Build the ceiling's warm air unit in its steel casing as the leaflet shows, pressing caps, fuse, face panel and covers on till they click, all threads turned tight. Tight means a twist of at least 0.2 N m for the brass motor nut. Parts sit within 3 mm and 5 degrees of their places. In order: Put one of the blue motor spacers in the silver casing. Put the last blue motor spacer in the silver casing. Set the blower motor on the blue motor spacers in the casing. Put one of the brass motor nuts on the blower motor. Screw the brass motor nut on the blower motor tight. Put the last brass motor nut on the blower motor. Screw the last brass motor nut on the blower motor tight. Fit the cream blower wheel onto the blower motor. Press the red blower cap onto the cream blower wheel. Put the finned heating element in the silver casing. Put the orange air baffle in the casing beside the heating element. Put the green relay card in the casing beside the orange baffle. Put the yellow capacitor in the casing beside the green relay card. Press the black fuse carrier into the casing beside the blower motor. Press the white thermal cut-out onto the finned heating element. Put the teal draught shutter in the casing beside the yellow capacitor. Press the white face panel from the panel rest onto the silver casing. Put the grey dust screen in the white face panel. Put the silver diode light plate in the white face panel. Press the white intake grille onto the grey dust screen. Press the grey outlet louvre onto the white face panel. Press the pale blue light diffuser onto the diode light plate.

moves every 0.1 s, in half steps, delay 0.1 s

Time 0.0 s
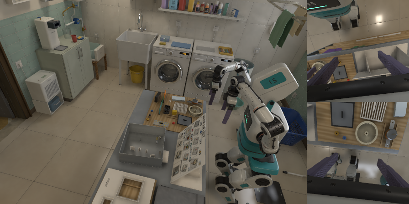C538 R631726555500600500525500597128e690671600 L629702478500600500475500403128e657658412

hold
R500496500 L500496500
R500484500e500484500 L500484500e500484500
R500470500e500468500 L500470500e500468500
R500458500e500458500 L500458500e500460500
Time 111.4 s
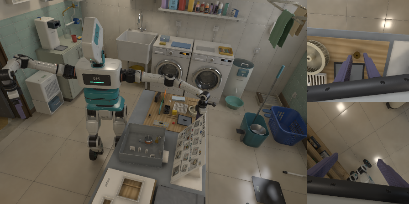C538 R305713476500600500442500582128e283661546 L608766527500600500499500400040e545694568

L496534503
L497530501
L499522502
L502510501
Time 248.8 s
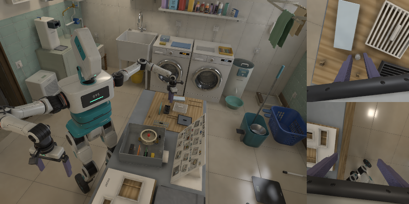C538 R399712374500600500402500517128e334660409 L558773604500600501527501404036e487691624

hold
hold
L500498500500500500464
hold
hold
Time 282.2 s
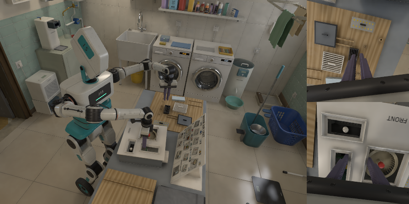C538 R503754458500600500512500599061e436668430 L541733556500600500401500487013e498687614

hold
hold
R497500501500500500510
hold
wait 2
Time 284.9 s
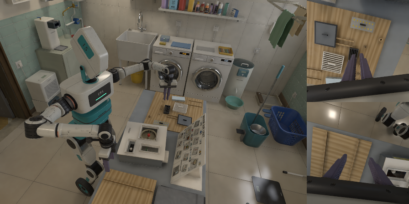C538 R453735399501600501512499599071e378664396 L541733556500600500401500487013e498687614

R440492428
R450494440
R464496456
R476498472
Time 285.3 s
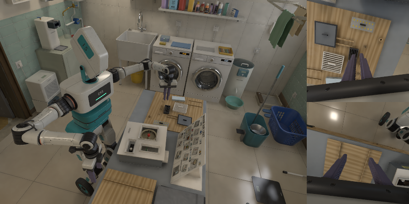C538 R440733384501600501511499599071e365670394 L541733556500600500401500487013e498687614

R491498486
hold
R500500500
hold
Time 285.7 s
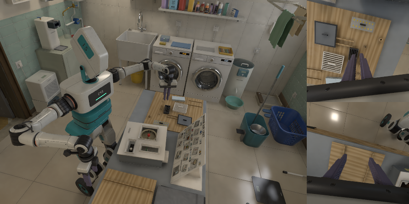C538 R437733380500600500512500599071e363671393 L541733556500600500401500487013e498687614

B500500498
B500500489
B500500473
R498500499 L499500497 B500500457
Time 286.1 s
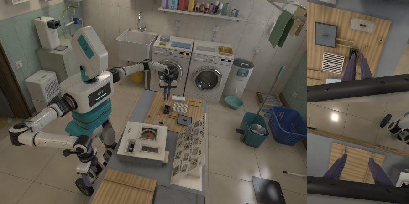C538 R435733379500600500513500599071e361671394 L542733555500600500401500488013e500687613

B500500445
R498500499 L499500497 B500500437
R497500501500502500500 L501500498 B500500433
B500500434
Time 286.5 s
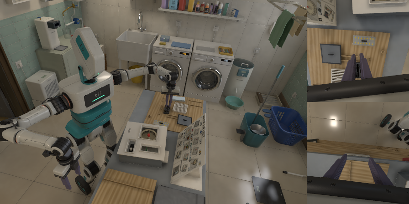C538 R407733374500600500531500595071e334671403 L544733526500600500400500507013e516687588

B500500440
B500500450
R502500501 B500500463
R503500499 L501500503 B500500479
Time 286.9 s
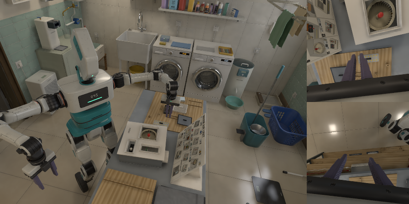C538 R383733374500600500546500589071e318671412 L543733502500600500403500522013e523687571

R503500499
R504500500500498500500 L503500504
hold
R500500500
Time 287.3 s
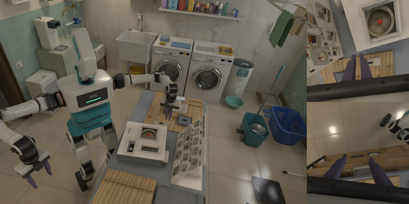C538 R378733374500600500549500587071e315671415 L542733497500600500403500526013e524687567

L498500499
hold
hold
L511506510500498500511
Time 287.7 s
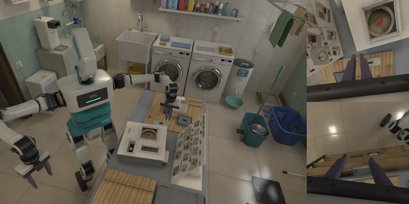C538 R378733374500600500549500587071e315671415 L542733497500600500403500526013e524687567

L524514524499492502500
L540524539501478503500
L553530550501462503500
L558534553501446503500
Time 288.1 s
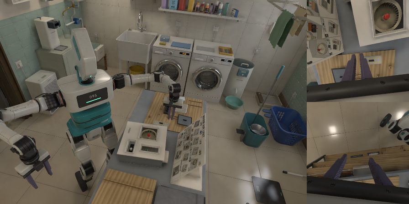C538 R378733374500600500549500587071e315671415 L548737504499600500401499514021e524688570

L557534555503432504500
L552532552504426505500
L550528547505424503500
L548528546506424501500
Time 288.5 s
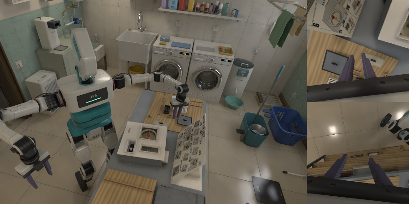C538 R378733374500600500549500587071e315671415 L560744515495600501407496463024e522690575

L547528547506426501500
L549530548506426501500
L553532550506426501500
L558536553506432501500
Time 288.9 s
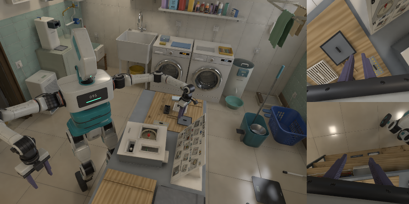C538 R378733374500600500549500587071e315671415 L573751527492600502449497414024e522692575

L559540556505440498500
L553540550505460498500
L542536540504480497500
L527532521501492498500
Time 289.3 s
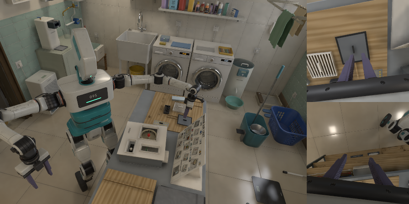C538 R378733374500600500549500587071e315671415 L583759537490599502478500402024e523694572

L513526509
L504516502
hold
hold
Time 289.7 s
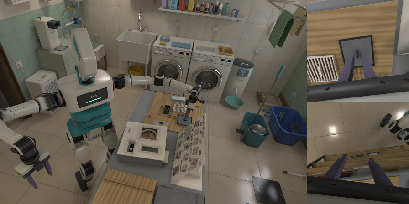C538 R378733374500600500549500587071e315671415 L585764539491600502480500402024e524695570

hold
L500510500e502494501
L499522502
L496528503
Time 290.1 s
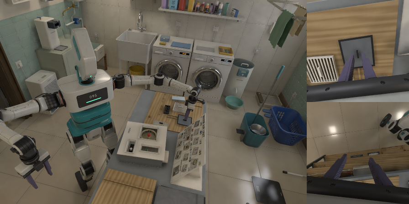C538 R378733374500600500549500587071e315671415 L585766539491600502480500402024e524695570

L496532503
L497530501501500498500
L500522500
L499510502
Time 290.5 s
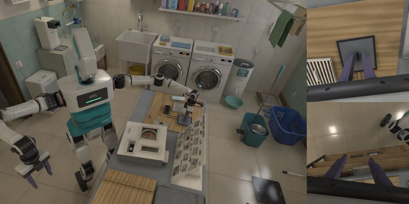C538 R378733374500600500549500587071e315671415 L585771539492600503480501402024e524696571

hold
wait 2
L500500500500500500476
hold
hold
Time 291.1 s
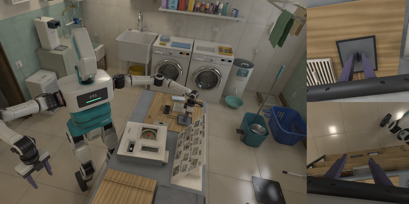C538 R378733374500600500549500587071e315671415 L585772540492600503480501402024e523697571

hold
hold
hold
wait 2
L500490500
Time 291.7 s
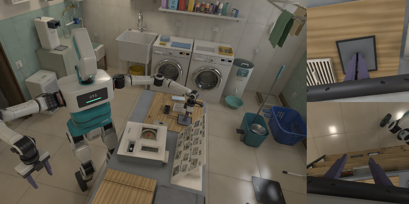C538 R378733374500600500549500587071e315671415 L585772540492600503480501402005e523697571

L500474500
L500452500
L500430500
L493422496
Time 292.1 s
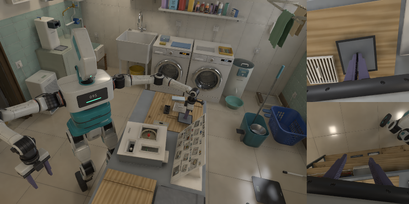C538 R378733374500600500549500587071e315671415 L585762540492600502480501402005e523694572

L483426493500500500500
L467436485498504499500
L449448478498508499500
L431460468498516499500
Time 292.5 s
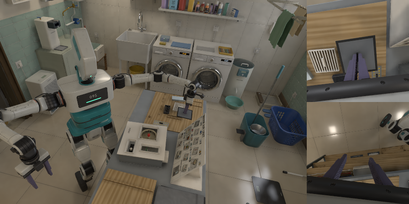C538 R378733374500600500549500587071e315671415 L580749537493600502478500403005e522691576

L418470459497528501500
L410480453496538500500
L410490448496548500500
L410496444496556500500
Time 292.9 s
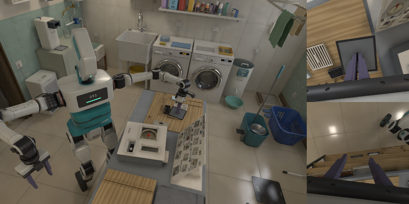C538 R378733374500600500549500587071e315671415 L559743527497600501451499413005e518691585

L412496440497564501500
L414496435497568501500
L416498431496568500500
L419498431496568500500e512492468
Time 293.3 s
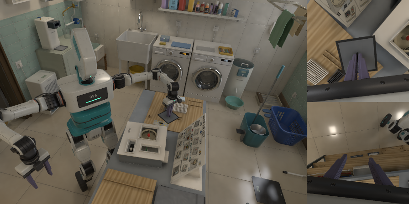C538 R378733374500600500549500587071e315671415 L543742515498600501419499441005e519691584

L420496429498566499500e516488456
L423496426498562499500
L427498424498554499500
L432498424499546502500
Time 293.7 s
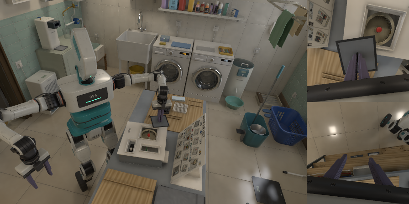C538 R378733374500600500549500587071e315671415 L526741499500600500401500486005e522689575

L434500423499536502500
L443502427499524502500
L454508437498514499500
L469514457498506499500
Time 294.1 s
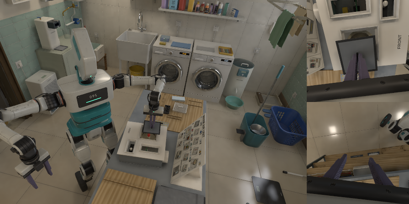C538 R378733374500600500549500587071e315671415 L511742482500600500401500511005e526689554

L486522479
L497522494499500502500
hold
L500502500
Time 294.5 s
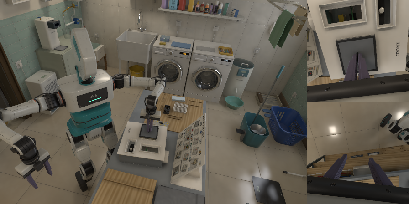C538 R378733374500600500549500587071e315671415 L509746479500600500401500512005e526690551

hold
hold
L500502500
L500506500500502500500e499494497
L499510502501502498500
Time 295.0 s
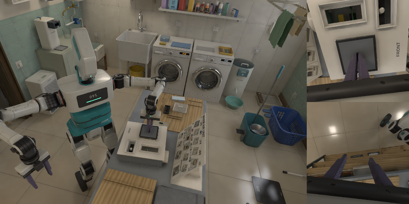C538 R378733374500600500549500587071e315671415 L509746479500600500401500512005e526690551

L499512502
L499512502
L500510500
L500512500
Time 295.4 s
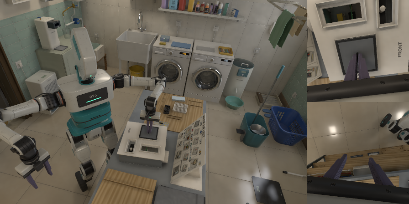C538 R378733374500600500549500587071e315671415 L509748479500600500401500513005e526690551

L500512500
L500510500
L500508500
L500504500
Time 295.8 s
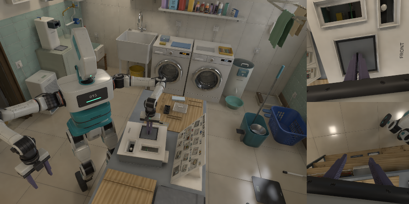C538 R378733374500600500549500587071e315671415 L509751479500600499401501513005e526691552

L500502500502500501500
hold
hold
L500502500502500501521
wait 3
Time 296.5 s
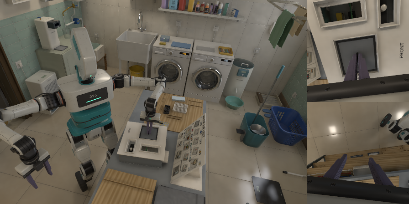C538 R378733374500600500549500587071e315671415 L509750479500600500401500512005e526691552

hold
hold
L500492500
L502478501
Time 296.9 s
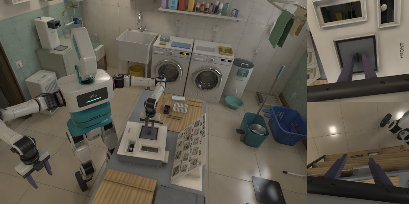C538 R378733374500600500549500587071e315671415 L509750479500600501401500512026e526691551

L505464507
L511460522500496500500
L520466540500486500500
L529476556500468500500
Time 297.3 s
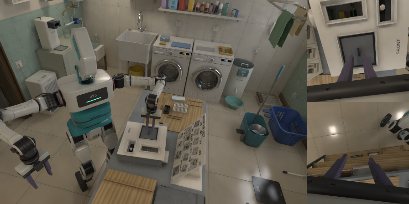C538 R378733374500600500549500587071e315671415 L511743482500600500400500510026e526689553

L534488565502450501500
L535500570503434499500
L536506569501426498500
L536510566500422500500
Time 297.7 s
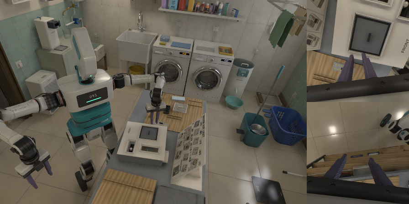C538 R378733374500600500549500587071e315671415 L518741497500600501405500469026e524689567

L532512564500422500500
L532516564503422499500
L534520565503424499500
L535528568501430498500
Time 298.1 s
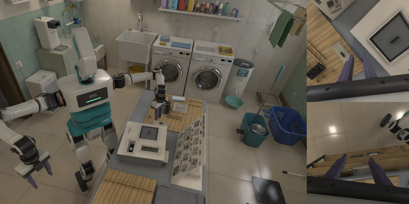C538 R378733374500600500549500587071e315671415 L526744511500600501439500421026e520691582

L536536566501442498500
L530544559500460500500
L523550546500476500500
L517552532e483506523
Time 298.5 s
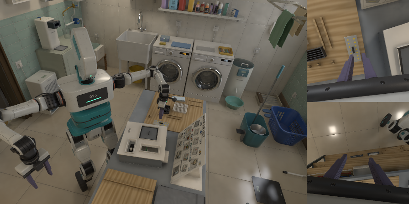C538 R378733374500600500549500587071e315671415 L533753524499600500474500404026e513691595

L510552519500496500500e491508513
L504544509
L501530503
hold
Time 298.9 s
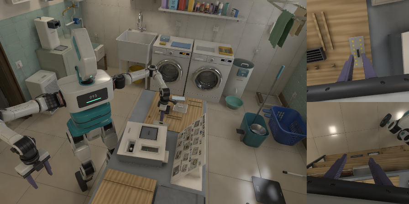C538 R378733374500600500549500587071e315672415 L535763528499600500477500403026e510693599

hold
L500500500
hold
L500504500
L498514499
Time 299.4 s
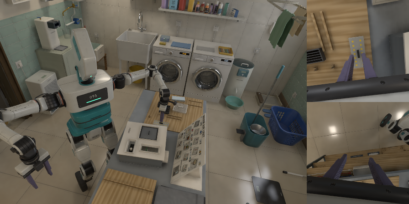C538 R378733374500600500549500587071e315672415 L535764528500600500477500403026e510693599

L499524497
L499532497501502498500
L498534499
L498528499
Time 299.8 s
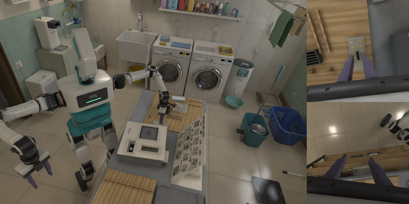C538 R378733374500600500549500587071e315672415 L535770528500600501476501403026e511693598

L500518500
hold
hold
hold
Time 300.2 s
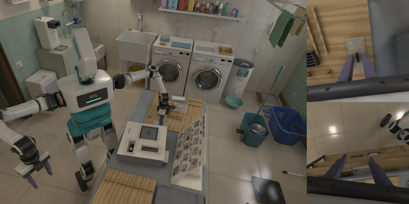C538 R378733374500600500549500587071e315672415 L534773528500600501476501403026e511693597

L500500500
L500500500500500500474
hold
hold
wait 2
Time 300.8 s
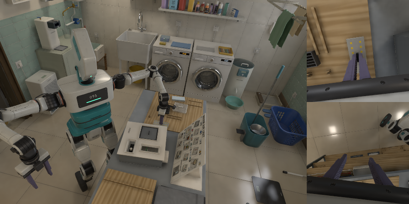C538 R378733374500600500549500587071e315672415 L534773528500600501476501403007e511693598

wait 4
L500486500497500501500
L500466500
L500440500
L498422499
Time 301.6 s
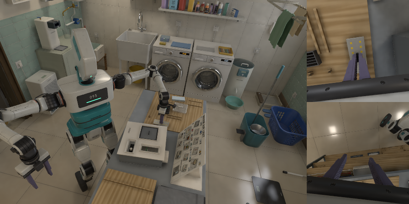C538 R378733374500600500549500587071e315672415 L534768528500600500476500403007e510692599

L498416495
L496420487
L492432469
L487444448
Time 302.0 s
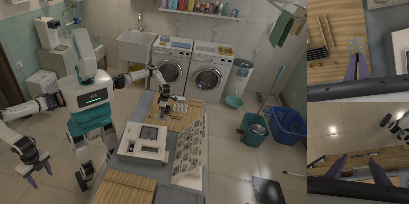C538 R378733374500600500549500587071e315672415 L534750526500600499476499403007e512692596

Re500498500 L480458426502498501500e539490434
L477470411500496500500
L474480403500496500500
L471492399500496500500
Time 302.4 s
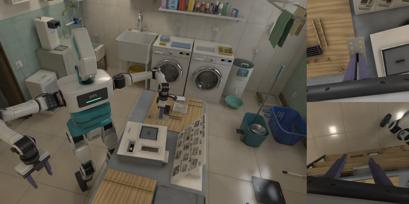C538 R378733374500600500549500587071e315671415 L530742511500600500478500403007e519690584

L471496397498494499500
L471498397498494499500
L471498397497494501500
L473498396497494501500e504486401
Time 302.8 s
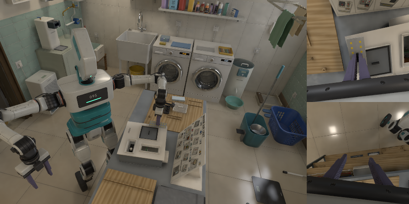C538 R378733374500600500549500587071e315671415 L524741489500600501482501402007e525689562

L473496396498494499500
L472496398498494499500
L471500399498496499500
L472504402498498499500
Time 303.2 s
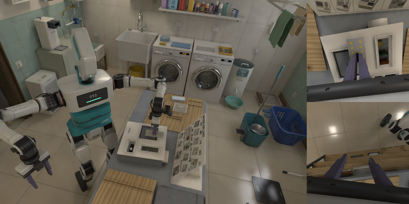C538 R378733374500600500549500587071e315671415 L517740466499600500486500401007e525686539

L477506414498498499500
L482510430
L489518456
L496526482
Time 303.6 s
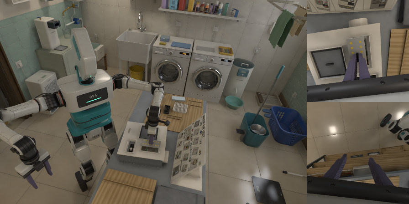C538 R378733374500600500549500587071e315671415 L512742447499600500488500401007e519686521

L500518496
L500506500
hold
L500500500
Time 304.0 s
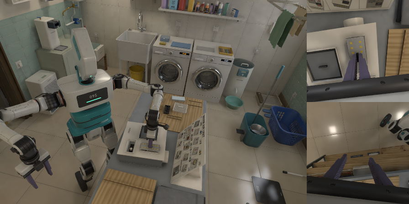C538 R378733374500600500549500587071e315671415 L511745444500600500488499401007e519687519

hold
L500504500
L497508501
L497510501
L500510500501500498500
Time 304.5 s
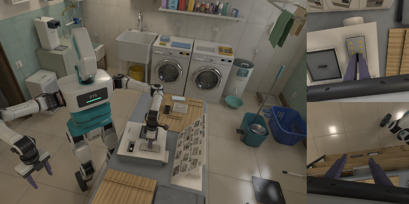C538 R378733374500600500549500587071e315671415 L511747445500600500488500401007e519688519

L500512500
L498512499
L500510500
L500510500
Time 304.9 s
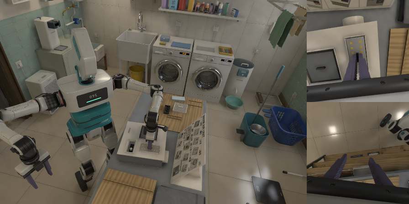C538 R378733374500600500549500587071e315671415 L511749444500600500488500401007e519689519

L500512500
L500508500
hold
L502502501
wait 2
L500502500500500500519
